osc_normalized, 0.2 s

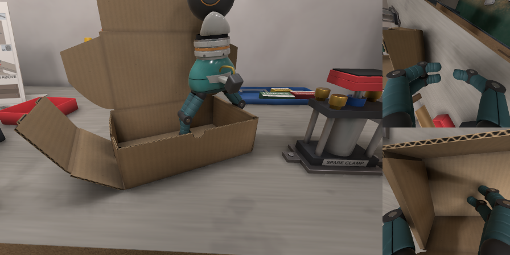R 487 -209 23, 1 -9 -100, -1 100 -9, 94, tips 0 -53 146, 12 68 145, -12 49 146. L 470 156 48, 3 -71 -70, -3 70 -71, 20, tips 0 20 128, 12 -16 130, -12 -16 130. Base. Head -22 27. Camera 189 -35 201, 83 -34 -45, -38 -92 0

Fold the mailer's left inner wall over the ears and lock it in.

[0.000, 0.000, 0.000, 0.000, 0.000, 0.000, -0.26, 0.000, 0.000, 0.000, 0.000, 0.000, 0.000, 0.000, 0.000, 0.000, -0.002, 0.004, -0.013, 0.000, 0.000, 0.000, 0.64, 0.000, 0.004, 0.012, 0.000, -0.018, 0.009, 0.000, -0.019, 0.009, 0.000, 0.000, 0.000, 0.000, 0.000]
